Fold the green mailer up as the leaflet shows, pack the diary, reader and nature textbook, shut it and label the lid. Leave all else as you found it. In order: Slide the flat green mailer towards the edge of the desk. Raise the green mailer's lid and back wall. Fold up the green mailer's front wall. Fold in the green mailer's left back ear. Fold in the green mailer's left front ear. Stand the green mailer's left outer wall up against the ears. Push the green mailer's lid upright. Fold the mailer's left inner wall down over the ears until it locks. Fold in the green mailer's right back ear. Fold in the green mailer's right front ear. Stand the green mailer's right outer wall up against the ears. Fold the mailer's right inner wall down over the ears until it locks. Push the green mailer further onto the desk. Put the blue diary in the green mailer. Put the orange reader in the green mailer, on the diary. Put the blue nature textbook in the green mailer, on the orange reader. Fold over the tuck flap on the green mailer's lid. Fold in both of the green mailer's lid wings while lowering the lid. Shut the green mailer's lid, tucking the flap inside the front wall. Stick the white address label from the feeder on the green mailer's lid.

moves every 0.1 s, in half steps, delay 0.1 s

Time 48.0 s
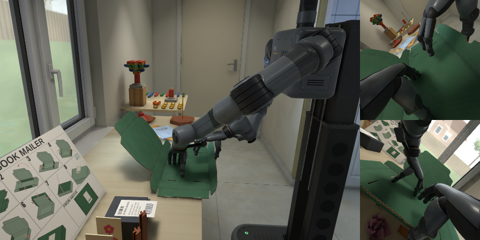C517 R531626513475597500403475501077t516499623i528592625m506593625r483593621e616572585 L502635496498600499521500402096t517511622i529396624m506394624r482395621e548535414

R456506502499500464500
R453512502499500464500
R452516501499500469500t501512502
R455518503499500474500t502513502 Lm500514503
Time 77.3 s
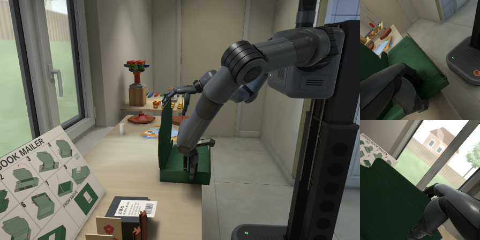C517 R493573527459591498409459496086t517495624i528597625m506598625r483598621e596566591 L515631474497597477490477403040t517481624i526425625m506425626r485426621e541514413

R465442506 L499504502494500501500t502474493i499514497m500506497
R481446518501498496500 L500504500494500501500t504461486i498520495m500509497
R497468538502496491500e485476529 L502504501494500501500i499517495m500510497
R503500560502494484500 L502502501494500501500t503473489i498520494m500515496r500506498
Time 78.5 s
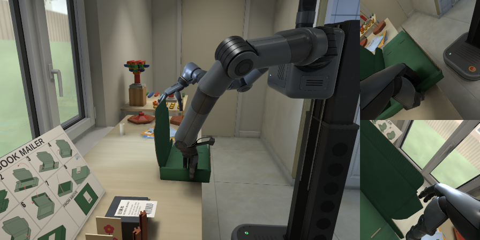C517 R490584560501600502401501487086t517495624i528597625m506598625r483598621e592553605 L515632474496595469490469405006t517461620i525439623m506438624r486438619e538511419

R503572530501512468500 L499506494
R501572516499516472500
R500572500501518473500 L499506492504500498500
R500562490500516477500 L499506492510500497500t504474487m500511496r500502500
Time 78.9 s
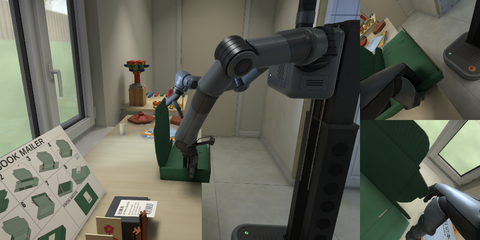C517 R491600567525597501403525496086t517495624i528597625m506598625r483598621e587554602 L515632474496595469490469406005t516461621i525440624m506439624r486439620e538510420

R500548483499514484500 L500506490511500498500
R502528487499510492500 L500506490511500498500
R501510496 L500506490511500498500t505474488i498520491r500504499
L502506491511500498500
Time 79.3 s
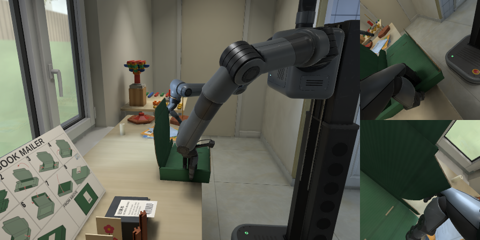C517 R492610564537593497407538506086t517495624i528597625m506598625r483598621e582556596 L515632474497597477490477403005t516461620i525440624m506439624r486439620e541515413

L502506491512500497500
L500506490514500498500
L500506490514500498500t504476489r500505498
L502506491512500497500
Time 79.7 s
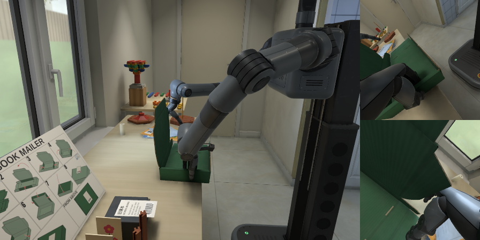C517 R492610564537593497407537506086t517495624i528597625m506598625r483598621e582556596 L514632473498599487489487401004t516460620i525440624m506439625r486440620e546520407

L500506493511500498500
L500506493513500500500
L499506492514500498500
L499506492514500498500
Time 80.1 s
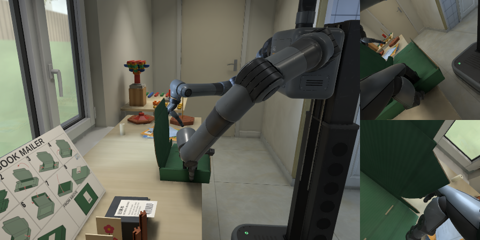C517 R492610564537593497407537506086t517495624i528597625m506598625r483598621e582556596 L515632473499600497489497401003t516459620i525440624m506439625r486440620e550524402

L499506492514498498500
L500506493512498497500t504478490i498521490
L500508493513500500500
L500508493513500500500
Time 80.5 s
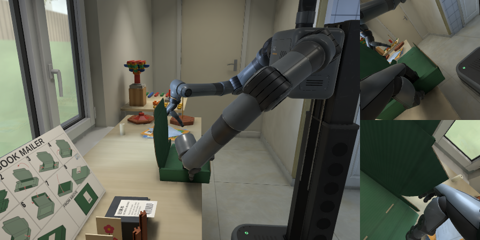C517 R492610564537593497407537506086t517495624i528597625m506598625r483598621e582556596 L514632472501600507489507401003t516459620i525439624m506439625r486439620e554529399

L500508490514498498500
L499506492511498498500t504480491i498522490r500506497
L500506493508500499500
L499506494506500499500
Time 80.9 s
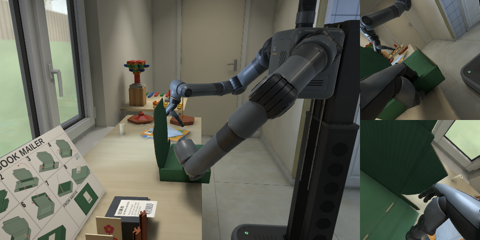C517 R492610564537593497407537506086t517495624i528597625m506598625r483598621e582556596 L514633472501599516489516402003t517458620i525439624m506439625r486439620e558533398

L501506496
hold
Lt503481492
hold
L501506498494500501500
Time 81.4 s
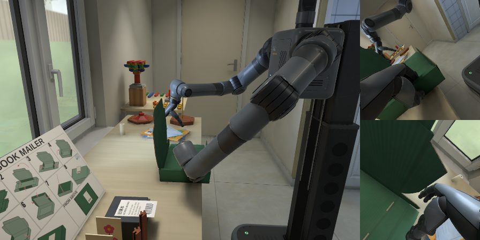C517 R492610564537593497407537506086t517495624i528597625m506598625r483598621e582556596 L514633471502598519489519402002t517458620i525439624m506439625r486439620e559534398

L503506500487500500500
L504506501479502502500t503482493r500507497
L505506504472504504500
L506506505468502503500
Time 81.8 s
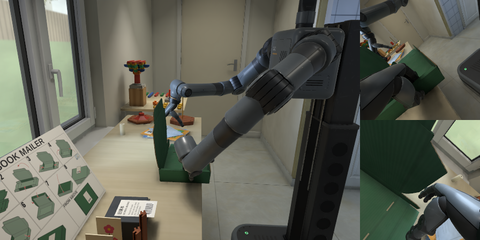C517 R492610564537593497407537506086t517495624i528597625m506598625r483598621e582556596 L514632472500600507488507401003t517459620i525439624m506440625r486440619e556530399

L506508505466502505500t504480491m500509496r500505498
L508508503470504503500
L507508500477502500500t504477490m500507498
L506508499487502500500
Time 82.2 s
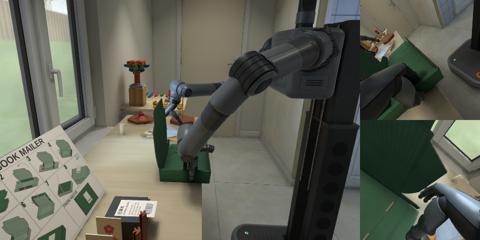C517 R492610564537593497407537506086t517495624i528597625m506598625r483598621e582556596 L515632472498599485486485402004t517462621i525441623m506441624r487443618e546520406

L505508496494502501500
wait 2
L504506495t503477490i499518492m500505497
L504504495t501489496i499508497m500502499r500501500
L504502495t500501500i500499500m500499500r500499500
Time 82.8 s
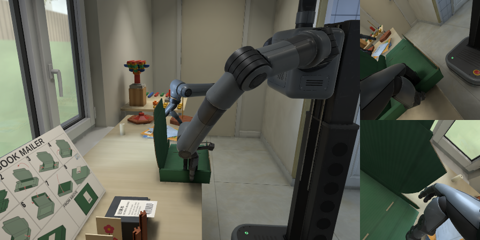C517 R492610564537593497407537506086t517495624i528597625m506598625r483598621e582556596 L515632472497598481486481403005t517462622i525441624m506441624r487444618e543517409

L505496496
L504488498t500502500i500499500m500499500r500498500
L500474500t500502500i500499500m500498500r500497500
L497452500t500502500i500498500m500497500r500497500
